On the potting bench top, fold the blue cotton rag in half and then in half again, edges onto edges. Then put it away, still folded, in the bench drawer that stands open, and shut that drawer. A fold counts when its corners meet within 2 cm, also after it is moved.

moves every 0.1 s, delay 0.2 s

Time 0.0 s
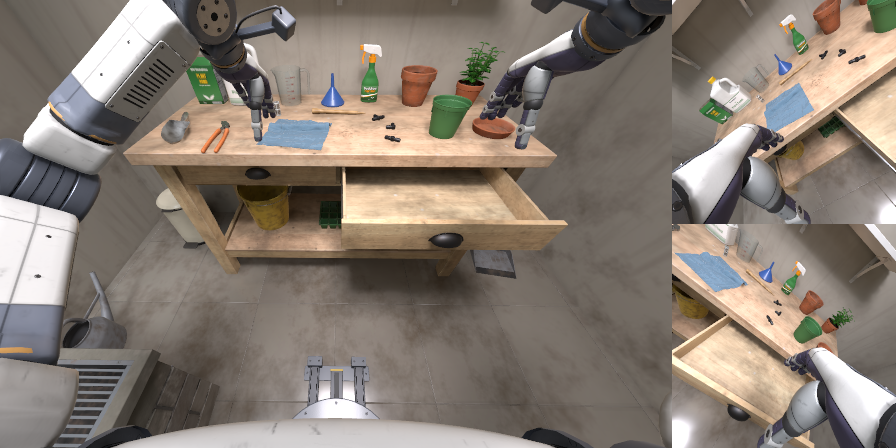C547 R573543352500600500499500600096t515488623i521606624m504606625r487607622l472604602e627540282 L459551373500600500501500400096t515512623i521394624m504394625r487393622l472396602e401546308

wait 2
Li501500500r500511501l500502501
Li502500500m501500500r500542494l502524507
Li502500500m502500500r502563467l506554496
Lr503549448l507560468
Ll505536455
Ll501509466
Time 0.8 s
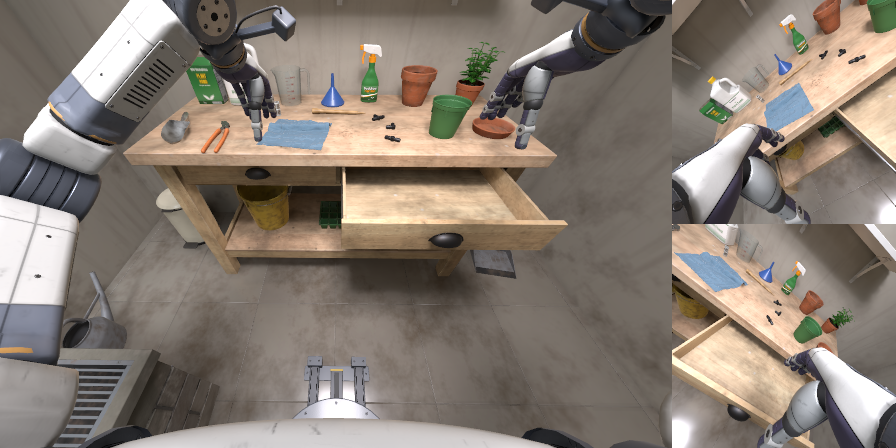C547 R573543352500600500499500600096t515488623i521606624m504606625r487607622l472604602e627540282 L459551373500600500501500400096t515512623i523395624m506394625r489458589l477452596e401546308

Ll500499485
Lr500499495
Ll500500497
Ri501500500r500489501l500498501
Ri502500500m501500500r500458494l502476507
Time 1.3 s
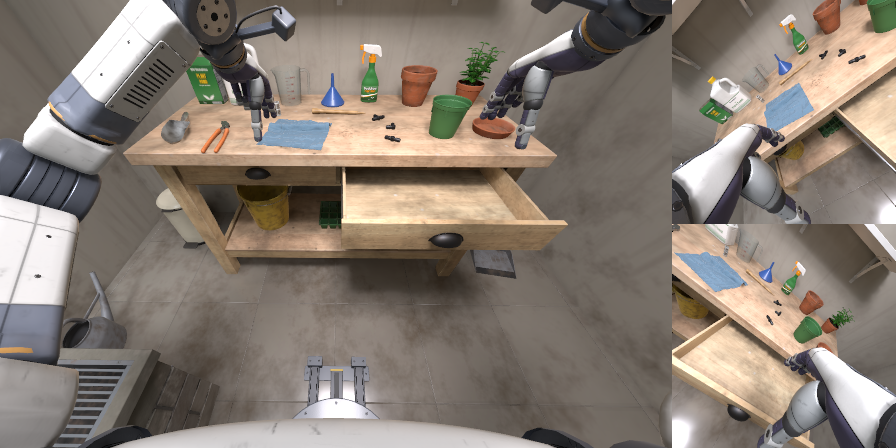C547 R573543352500600500499500600096t515488623i521606624m504606625r487607622l472604602e627540282 L459551373500600500501500400096t515512623i523394624m506394625r490460567l479461560e401546308

Rm502500500r502437467l506446496
Rm502500500r503451448l507440468
Ri501500500l504464455
Rl501491466
Rl500501485
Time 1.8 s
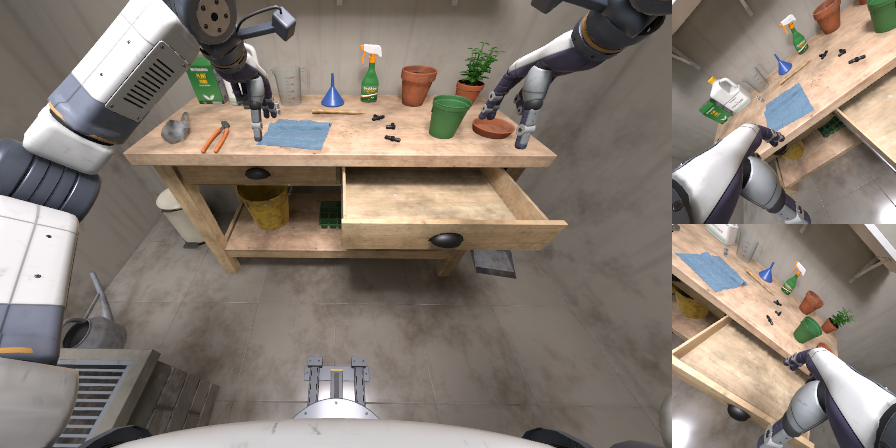C547 R573543352500600500499500600096t515488623i523605624m506606625r490539574l479538576e627540282 L459551373500600500501500400096t515512623i523394624m506394625r490460566l478461559e401546308

Rr500501495l501501494
R500497500 L500497500
R500490500l500500499e500491500 L500490500e500491500
R500482500e500482500 L500482500e500482500
R500476500e500477500 L500476500e500476500
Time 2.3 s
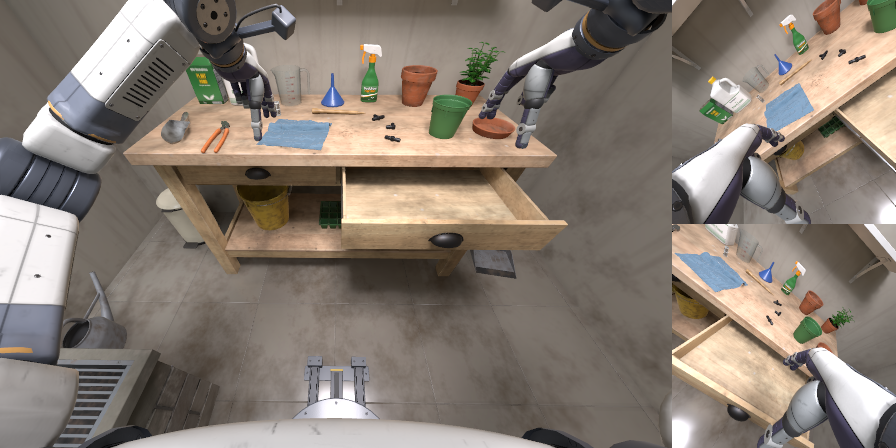C547 R573542352500600500499500600096t515488623i524605624m506606625r490540566l479539560e627539282 L459551373500600500501500400096t515512623i523394624m506394625r490460566l478461559e401545308

R500476499e499477501 L500476499e501477500
R500478500e500479500 L500478500e501479500
R500486500e501483499 L500486500e499484500
Re502491498 L500494500e498491499
hold
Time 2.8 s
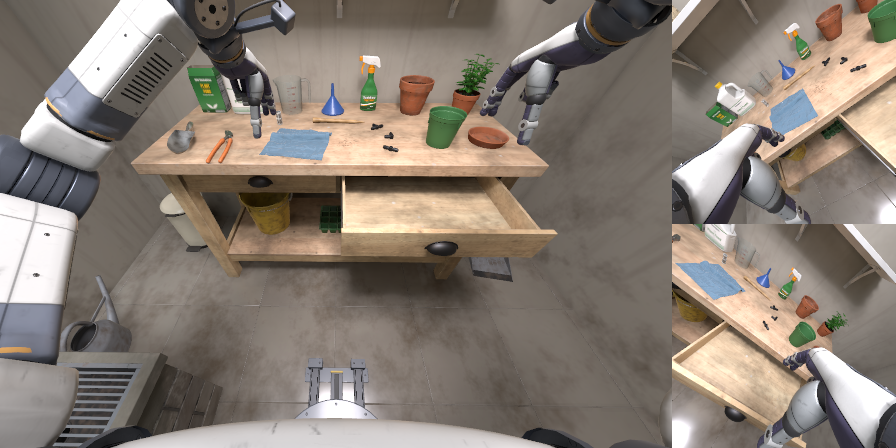C547 R573542352500600500499500600096t515488623i524605624m506606625r490540566l478539560e627539283 L459550373500600500501500400096t515512623i523394624m506394625r490460566l478461559e401545308

hold
R500499501 L500499501
hold
R500499500 B502500501
B510500503
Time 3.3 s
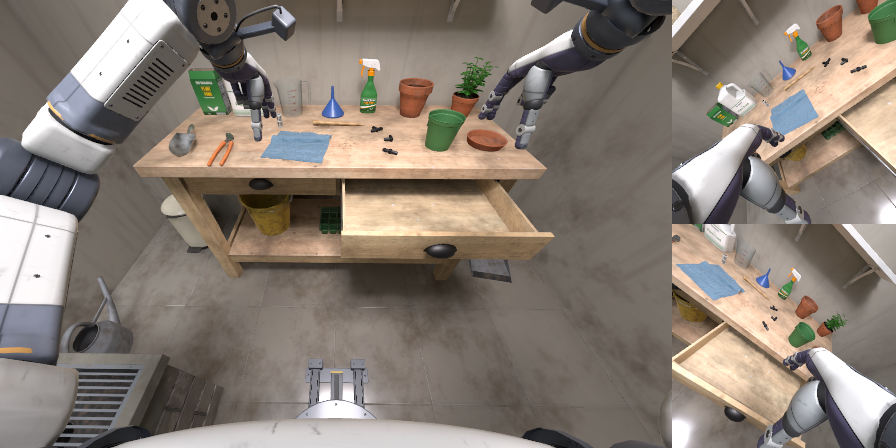C547 R573543352500600500499500600096t515488623i524605624m506606625r490540566l478539560e627539282 L459551373500600500501500400096t515512623i523394624m506394625r490460566l478461559e401545308

B524500508
B540500513
B552499517
B559498519
B561497520
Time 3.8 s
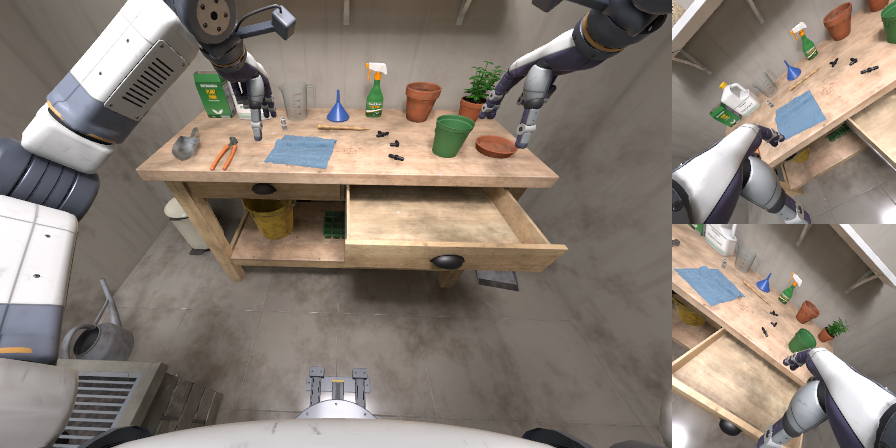C547 R573542352500600500499500600096t515488623i524605624m506606625r490540566l478539560e627539283 L459551374500600500501500400096t515512623i523394624m506394625r490460566l478461559e401546309

B559497519
B551497517
B539497513
B525497509
hold
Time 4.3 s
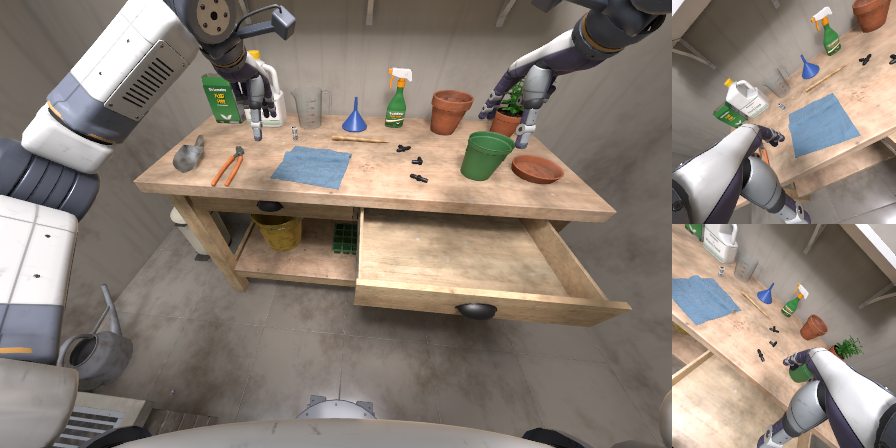C547 R573543352500600499499501600096t515488623i524605624m506606625r490540566l478539560e627539281 L459552373500600500501500400096t515512623i523394624m506394625r490460566l478461559e401545307

hold
hold
hold
hold
hold
